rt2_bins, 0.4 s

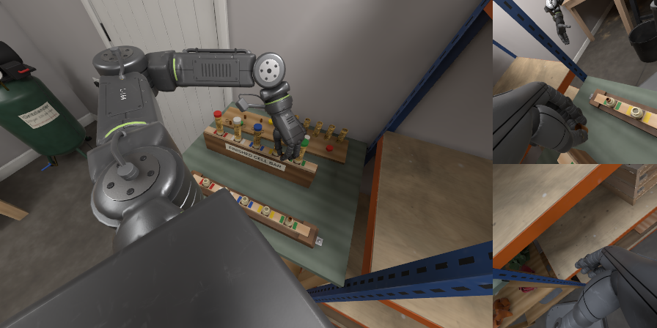R 263 -330 105, -14 87 -48, 76 -21 -62, 81, tips 13 -10 103, 18 89 104, 3 90 105, -11 90 102, -24 88 86. L 361 258 217, 1 1 -100, -2 100 1, 5, tips 13 -31 104, 20 -47 106, 5 -49 105, -8 -34 49, -18 -34 45. Base. Head 53 53. Camera 95 60 593, 36 49 -80, 80 -60 0

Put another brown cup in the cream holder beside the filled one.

0 128 128 128 128 128 128 0 128 128 128 128 128 128 128 128 128 128 128 128 128 128 128 87 103 73 129 127 102 255 128 128 128 128 128 128 128 128 128 128 128 128 128 128 128 128 128 128 128 128
